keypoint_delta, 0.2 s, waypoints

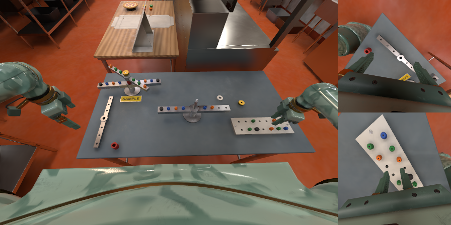R 547 540 277, 0 100 0, -32 0 -95, 30. L -403 430 241, 2 100 1, -52 0 85, 110. Base. Camera 617, 0 86 51, 100 0 0

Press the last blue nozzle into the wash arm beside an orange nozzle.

R549510488502501500502501500 L500500500 B500500500
